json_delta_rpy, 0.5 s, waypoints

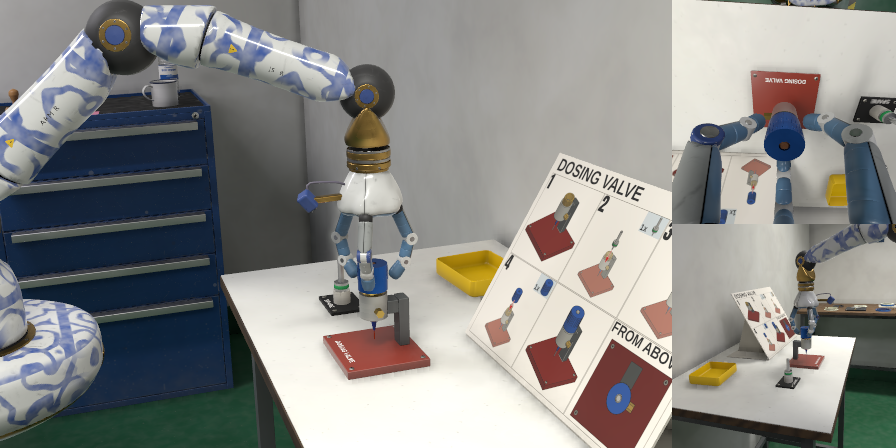R 590 -173 946, 0 0 -100, 54 84 0, 50, tips 0 -33 147, 28 17 146, -29 16 146. Camera 144 -1215 1351, 34 90 -28, 93 -36 -4

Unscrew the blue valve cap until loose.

{"arm": {"position": {"x": 0.5, "y": 0.2, "z": -0.7}, "rotation": {"roll": 0.2, "pitch": 0.1, "yaw": -65.4}, "thumb": {"thumb_x": 0.0, "thumb_y": -0.3, "thumb_z": 0.1}, "index": {"index_x": 0.2, "index_y": 0.0, "index_z": -0.1}, "middle": {"middle_x": -0.6, "middle_y": 0.4, "middle_z": 0.4}}}
